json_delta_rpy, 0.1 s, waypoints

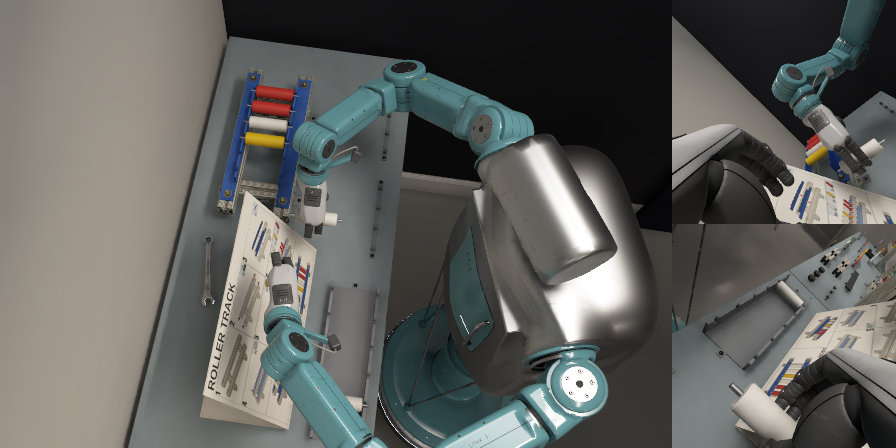R 400 -249 928, -5 -20 -98, 25 95 -20, 24, tips 15 28 124, 21 67 125, 4 67 125. L 489 -58 1067, 2 -42 -91, -1 91 -42, 39, tips 15 -20 124, 21 -74 125, 4 -74 125. Base. Camera 511 419 2365, -10 -41 -91, -99 14 4

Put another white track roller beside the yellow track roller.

{"right": {"position": {"x": 12.3, "y": -38.1, "z": 5.5}, "rotation": {"roll": 0.7, "pitch": -0.1, "yaw": -0.1}, "grip": 0.10, "thumb": {"thumb_x": 1.0, "thumb_y": 15.5, "thumb_z": -4.5}, "index": {"index_x": -0.4, "index_y": -10.5, "index_z": -2.8}, "middle": {"middle_x": 0.2, "middle_y": -6.5, "middle_z": -2.0}}, "left": {"position": {"x": 0.5, "y": -0.8, "z": 0.5}, "rotation": {"roll": -0.2, "pitch": 0.7, "yaw": -0.5}, "grip": 0.41, "thumb": {"thumb_x": 0.1, "thumb_y": 0.3, "thumb_z": 0.0}, "index": {"index_x": 0.0, "index_y": -0.1, "index_z": 0.0}, "middle": {"middle_x": 0.0, "middle_y": -0.1, "middle_z": 0.0}}, "base": {"forward": 0.1, "left": -0.6, "turn_left": 0.0}}
